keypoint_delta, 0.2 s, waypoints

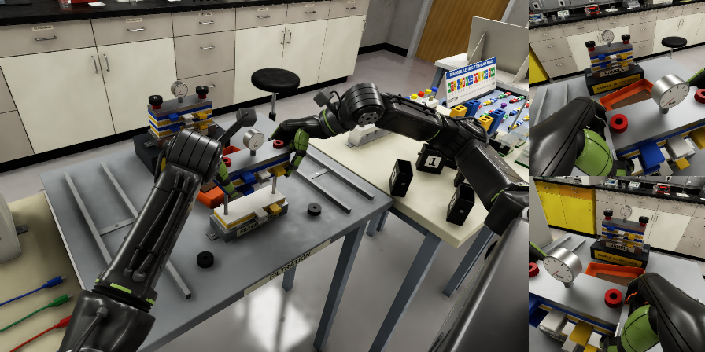R 59 431 634, -41 86 -31, -61 0 79, 34, tips 15 12 124, 15 78 126, 6 45 63, -10 43 56, -22 42 51. L -55 429 548, 40 87 31, 61 0 -79, 34, tips 15 -12 124, 14 -78 125, 7 -45 63, -10 -43 56, -22 -42 51. Camera 564, 4 59 80, 100 -7 0

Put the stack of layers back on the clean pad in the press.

R501503500490500513509500488t503514498i501487498m500499500r500500500l500500500 L500504499492500512511500488t500486498i502514498m500501500r500500500l501501501
